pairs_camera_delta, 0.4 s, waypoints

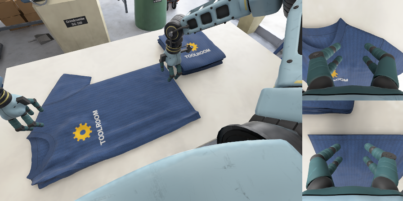R 88 -134 636, 0 51 86, 41 78 -47, 54, tips 18 -35 131, 19 35 131, -19 35 131, -19 -35 131. L -455 70 514, 0 52 86, -40 -78 47, 54, tips 19 35 131, 19 -35 131, -19 -35 131, -19 35 131. Base. Camera 542, 0 -52 -86

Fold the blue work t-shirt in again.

R: position x=-10 y=+2 z=+46 rotation rx=+0.3 ry=-0.1 rz=+0.1 grip=+1 thumb thumb_x=+0 thumb_y=+1 thumb_z=+0 index index_x=+0 index_y=+0 index_z=+0 middle middle_x=+0 middle_y=+0 middle_z=+0 ring ring_x=+0 ring_y=+0 ring_z=+0 | L: position x=-10 y=+1 z=+46 rotation rx=+0.4 ry=-0.3 rz=+0.1 grip=+1 thumb thumb_x=+0 thumb_y=+0 thumb_z=+0 index index_x=+0 index_y=+0 index_z=+0 middle middle_x=+0 middle_y=+0 middle_z=+0 ring ring_x=+0 ring_y=+0 ring_z=+0
